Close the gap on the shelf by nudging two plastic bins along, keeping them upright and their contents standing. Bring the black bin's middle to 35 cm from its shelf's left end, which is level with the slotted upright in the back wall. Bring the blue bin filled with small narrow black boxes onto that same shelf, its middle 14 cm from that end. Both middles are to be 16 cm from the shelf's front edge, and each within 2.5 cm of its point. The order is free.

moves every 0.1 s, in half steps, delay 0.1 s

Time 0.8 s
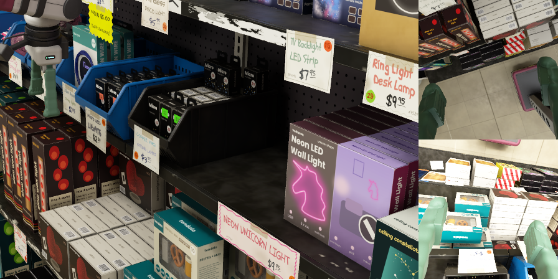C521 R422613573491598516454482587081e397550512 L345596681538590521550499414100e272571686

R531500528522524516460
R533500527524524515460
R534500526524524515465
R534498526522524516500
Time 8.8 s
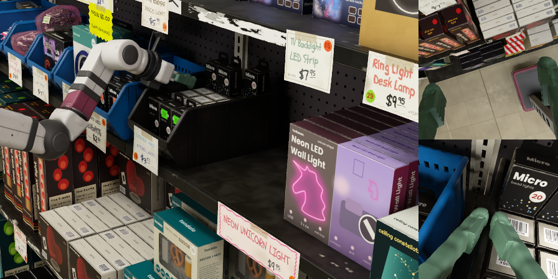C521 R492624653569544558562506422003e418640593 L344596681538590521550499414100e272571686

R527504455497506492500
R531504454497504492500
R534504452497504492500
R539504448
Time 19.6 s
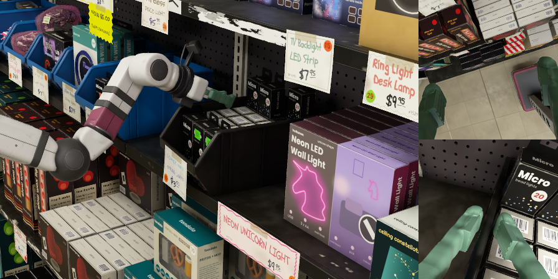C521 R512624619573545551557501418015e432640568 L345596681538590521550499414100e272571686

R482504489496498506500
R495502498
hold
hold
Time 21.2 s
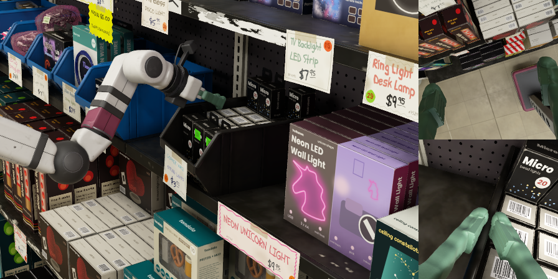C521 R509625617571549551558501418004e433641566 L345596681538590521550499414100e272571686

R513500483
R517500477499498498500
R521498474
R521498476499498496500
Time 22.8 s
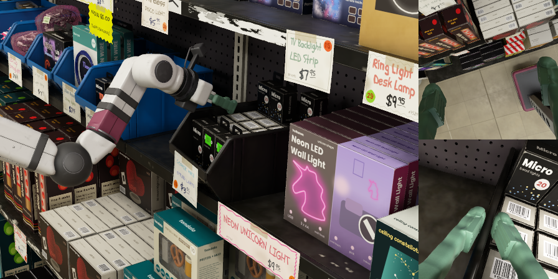C521 R514624610571548551558500419014e435639558 L345596681538590521550499414100e272571686

R500502500500500500500
R499496498
R495488498499502503500
R488478496497506503500
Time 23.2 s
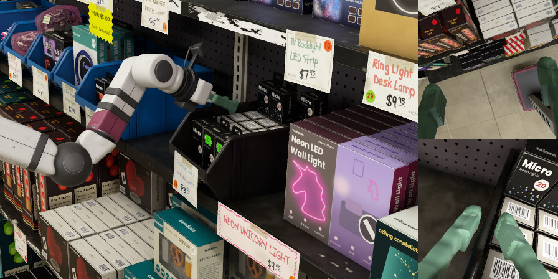C521 R514624609571548551558500419018e435639558 L345596681538590521550499414100e272571686

R483472493497508503503
R477474489498508505500
R472480486498508505500
R466490482498508505500
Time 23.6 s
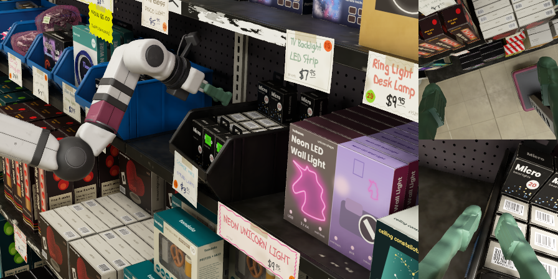C521 R510618607572552546554500416021e436636560 L345596681538590521550499414100e272571686

R461498480498508505500
R461500480498508505500
R464504481496508506500
R469510485498508505500
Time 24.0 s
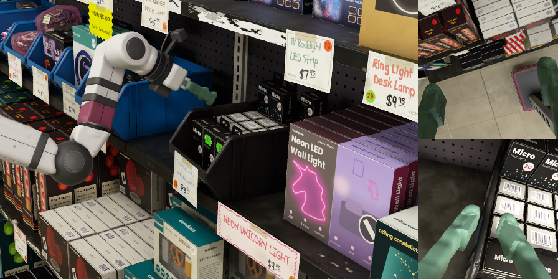C521 R501617603573555540548500412021e435638559 L345596681538590521550499414100e272571686

R475518489497506503500
R487524494
R497524497
R500522500501500502500
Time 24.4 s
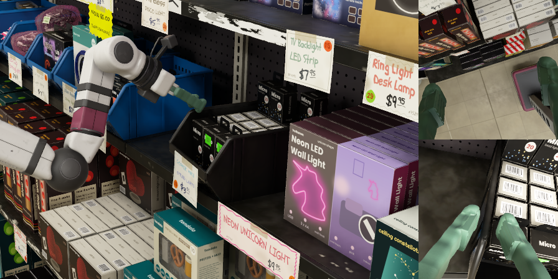C521 R497621601574557537545499411021e433642559 L345596681538590521550499414100e272571686

R500518500
R500510500
R500504500
hold
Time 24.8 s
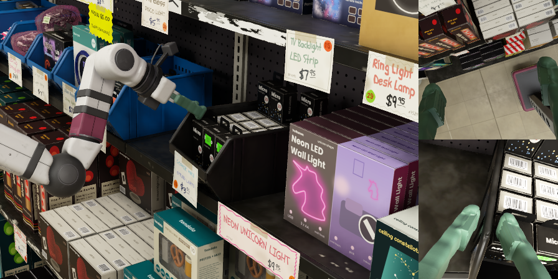C521 R497625601573557537545500411021e432645559 L345596681538590521550499414100e272571686

hold
hold
hold
hold
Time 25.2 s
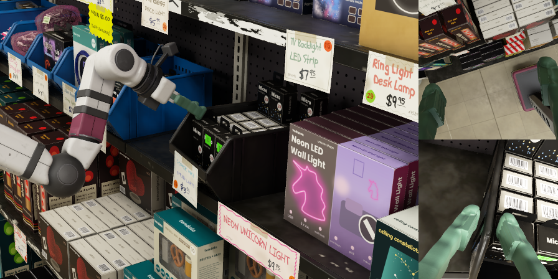C521 R497625601573557537545500411021e432645559 L345596681538590521550499414100e272571686

R501498502
hold
hold
hold
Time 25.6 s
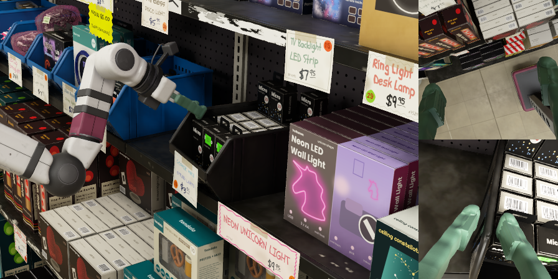C521 R497624601573557537545500411021e432644559 L345596681538590521550499414100e272571686

R500500500500500500479
hold
hold
hold
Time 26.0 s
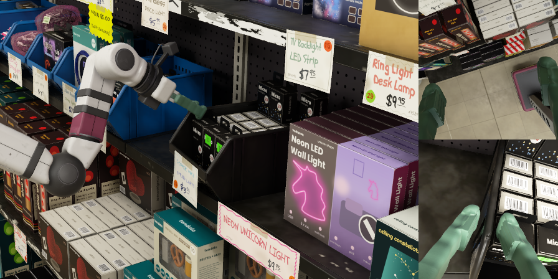C521 R497624601573557537545500411021e432644559 L345596681538590521550499414100e272571686

hold
hold
hold
hold
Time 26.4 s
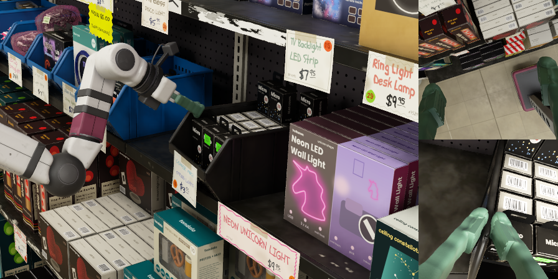C521 R497625601573557537545500411004e432644559 L345596681538590521550499414100e272571686

hold
hold
hold
R499496498499500503500
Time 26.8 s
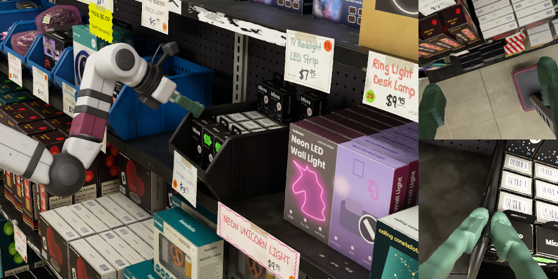C521 R497625601573557537545500411003e432644559 L345596681538590521550499414100e272571686

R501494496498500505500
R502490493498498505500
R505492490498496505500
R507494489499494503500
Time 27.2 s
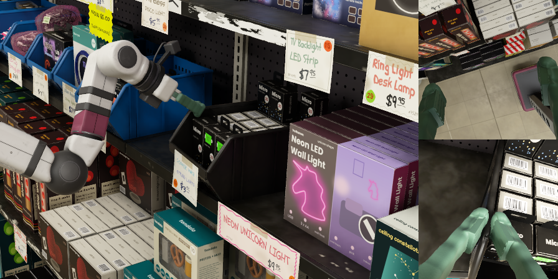C521 R498624600571559537546500411003e433643558 L345596681538590521550499414100e272571686

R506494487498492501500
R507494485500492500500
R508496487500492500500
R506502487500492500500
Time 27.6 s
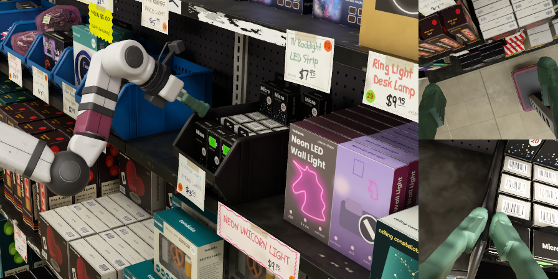C521 R500623598569560541551500414005e435640552 L345596681538590521550499414100e272571686

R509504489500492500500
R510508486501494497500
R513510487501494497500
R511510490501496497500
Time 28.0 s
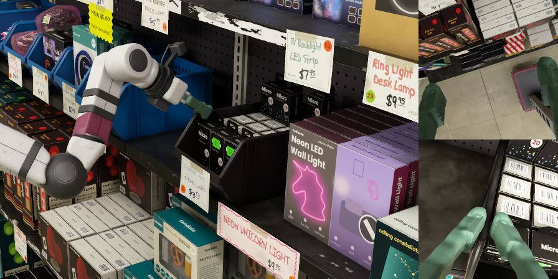C521 R501623595567558545556500417008e435639545 L344596681538590521550499414100e272571686

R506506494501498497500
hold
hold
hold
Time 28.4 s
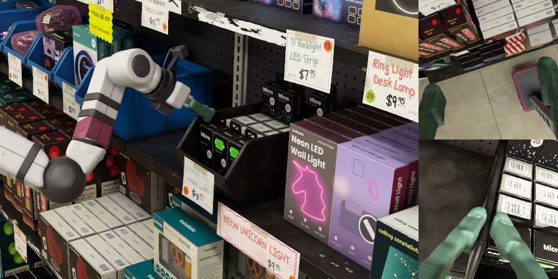C521 R502624594567557547557500418005e435640542 L345596681538590521550499414100e272571686

R501502497
R501502497500500500508
R500502500
R499502503500502500495
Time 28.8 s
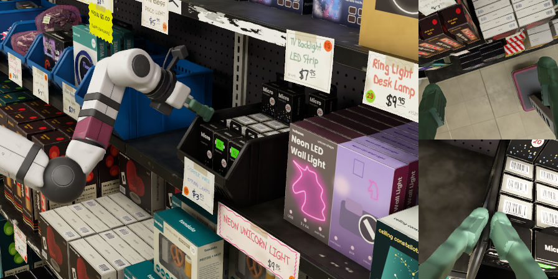C521 R502624595567557547557500418003e435640542 L345596681538590521550499414100e272571686

hold
hold
R500500500
hold
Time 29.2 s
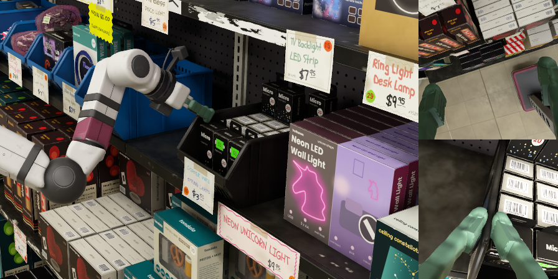C521 R502625595568557546556500417004e435640543 L345596681538590521550499414100e272571686

hold
hold
hold
R500500500
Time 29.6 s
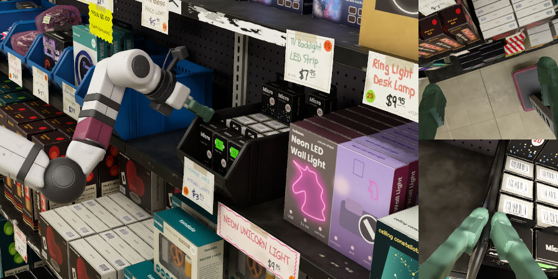C521 R502625595568557546556500417003e435640543 L345596681538590521550499414100e272571686

R506500500500498500500
R510500499500496500500
R513500500
R515500499500496500500
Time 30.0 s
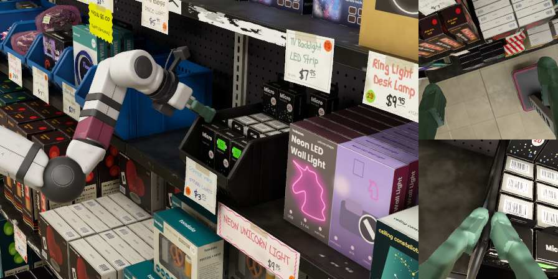C521 R503625594567557547558500418003e435639542 L345596681538590521550499414100e272571686

R513500500
R510500499
hold
hold
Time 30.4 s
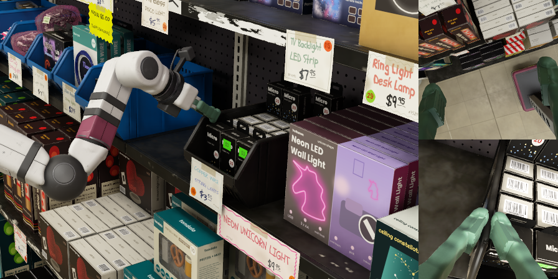C521 R505625594566557548559500419003e436638542 L345596681538590521550499414100e272571686

hold
R504500501
R505500502500498500510
R503500501500498500507
